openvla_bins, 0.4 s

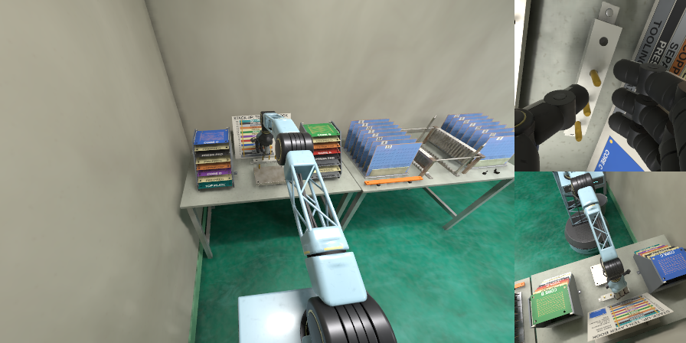R 42 -136 1287, -7 60 80, -36 -76 54, 22, tips 0 -24 176, 30 21 178, 0 22 178, -30 21 178. Base. Head -6 43. Camera 877, 0 -73 -68

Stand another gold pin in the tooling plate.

128 133 133 128 127 129 37 128 128 128 128 128 128 128 128 128 128 128 128 128 128 128 128 128
